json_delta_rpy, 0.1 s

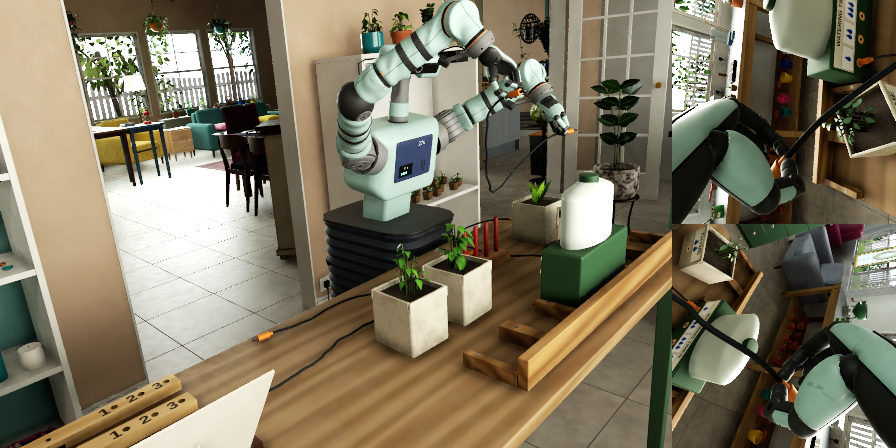R 595 -275 461, 41 -28 -87, 39 91 -11, 0, tips 14 30 90, 16 46 92, 6 38 54. L 544 114 319, 23 34 -91, -81 58 2, 0, tips 14 -30 90, 16 -46 91, 6 -37 54. Base. Camera 1164 -1342 564, -70 65 -29, 70 71 -9

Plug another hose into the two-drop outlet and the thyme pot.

{"right": {"position": {"x": 3.1, "y": 19.9, "z": -2.6}, "rotation": {"roll": -0.2, "pitch": 0.3, "yaw": 5.3}}, "left": {"position": {"x": 4.2, "y": -7.5, "z": 19.0}, "rotation": {"roll": -1.1, "pitch": -0.1, "yaw": -5.0}}}
